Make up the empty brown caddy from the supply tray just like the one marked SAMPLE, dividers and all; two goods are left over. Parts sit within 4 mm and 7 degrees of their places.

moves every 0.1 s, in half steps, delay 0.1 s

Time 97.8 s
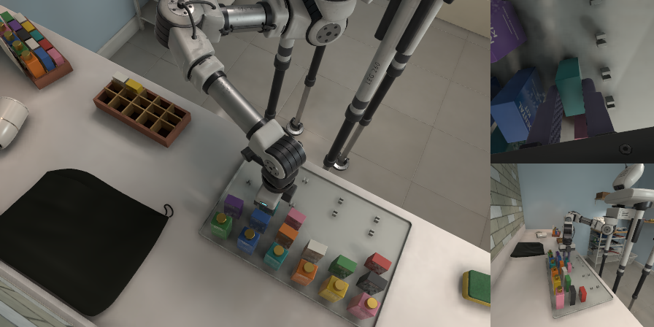C562 R527713335500600500548500588021e472641405

R491444509
R479426520
R454434542
R433454562e479490594
R418472577
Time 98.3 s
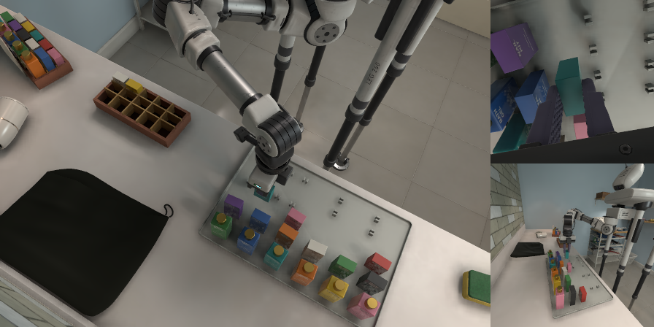C562 R521699341500600500548500588021e471634413

R415480578500502500500
R414484581
R416484580
R416484580
R414484581
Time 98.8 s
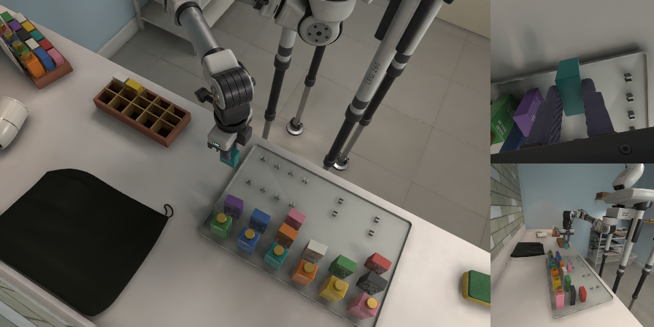C562 R499694361500600499548500587021e467635443

R414484581
R414484581501502502500
R415484578
R416484580
R416484580500502500500
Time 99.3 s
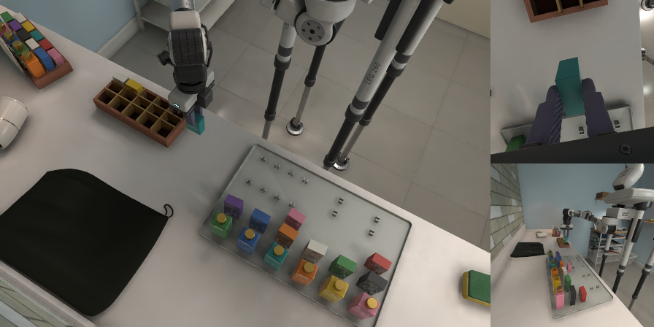C562 R477689381500600499549501587021e473638470

R416484580
R415484578
R416486580
R416488580
R418496577
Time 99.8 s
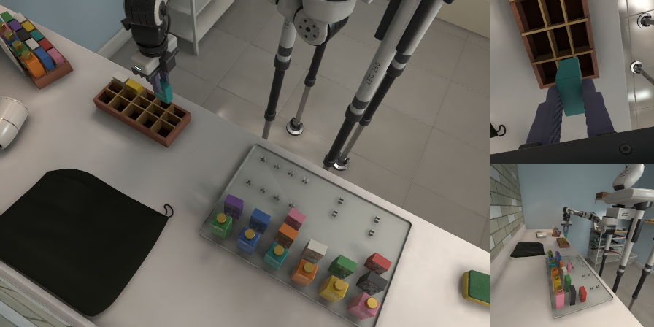C562 R456686401500600499550501587021e481642486

R435524561
R456554541
R479558520
R492542506
R500520500500502500500
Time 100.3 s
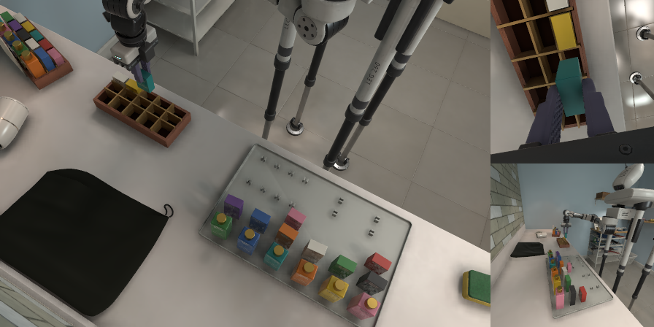C562 R443694413500600499550501587021e484648493

hold
hold
R502518499
R502534499
R500538500
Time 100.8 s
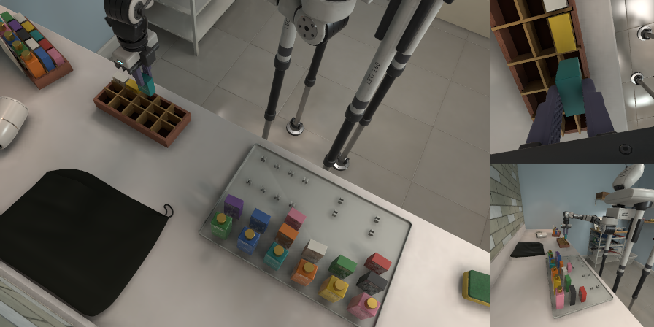C562 R443698413500600499550501586021e484649493

R500528500
R500526500
R500530500
R500536500
R500536500
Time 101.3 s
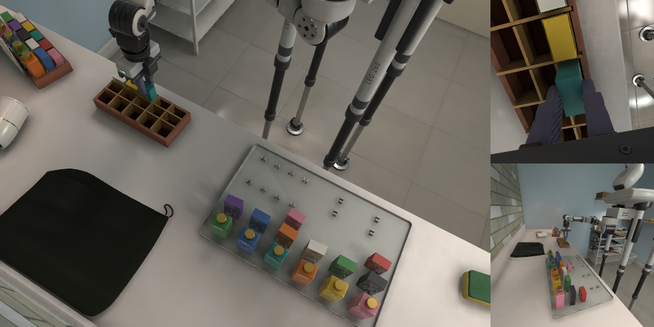C562 R443706412500600499550501586021e484653494

R500530500
R500522500
hold
hold
hold
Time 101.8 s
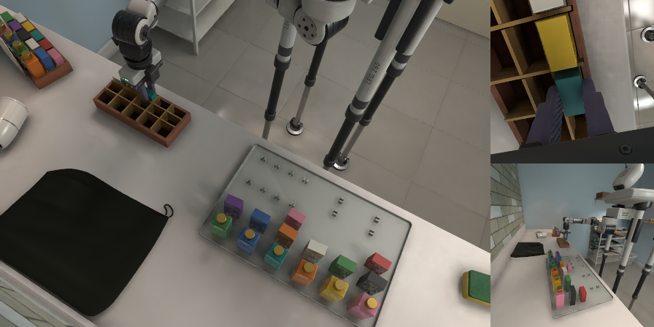C562 R443712412500600499550501586021e484657494

R500502500500500500512
hold
hold
hold
R500500500
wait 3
R500486500
R500468500
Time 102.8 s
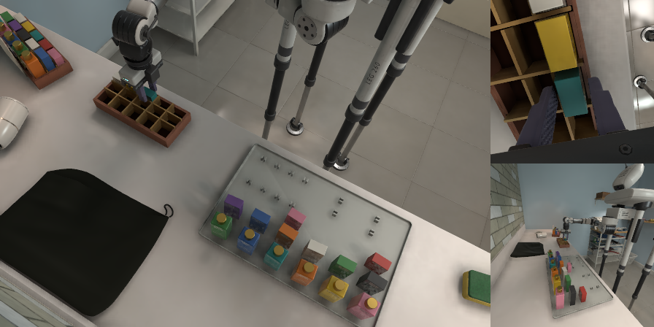C562 R443712412500600499551501586033e484657494

R502440499
R508420494
R534422473
R561440452
R583468434
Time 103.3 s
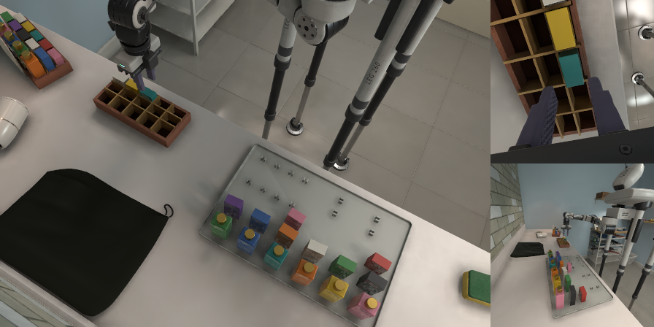C562 R446697411500600499551501586033e484649493

R591488428500502500500
R594500426
R594500426e469490449
R594500426e466490439
R594500426
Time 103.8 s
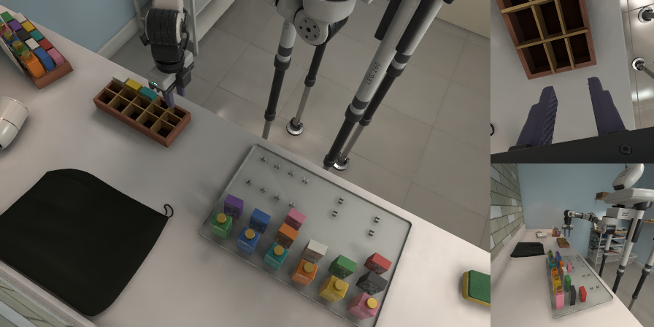C562 R469693393499600499551501586033e478644483

R594502426
R594500426500502500500
R594500426
R595500428
R595502428
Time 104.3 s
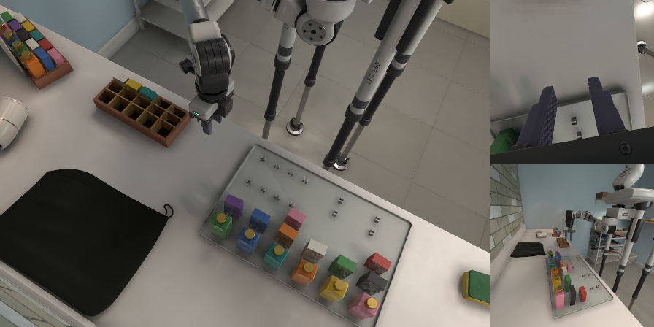C562 R493693375499600500552501585033e470638462

R594500426499502498500
R594500426
R594500426
R594500426
R596500425
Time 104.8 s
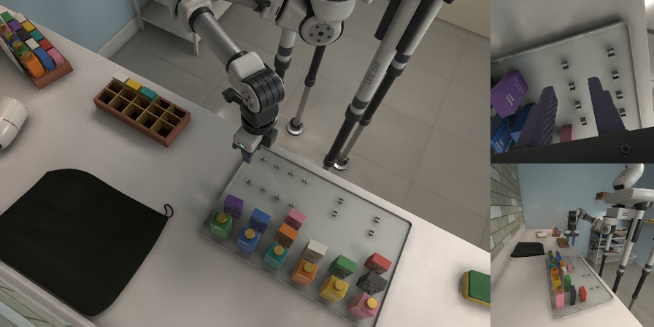C562 R519693355499600500553500585033e469631426

R595500428
R595502428499502498500
R594500426
R594500426
R595500428500500500500
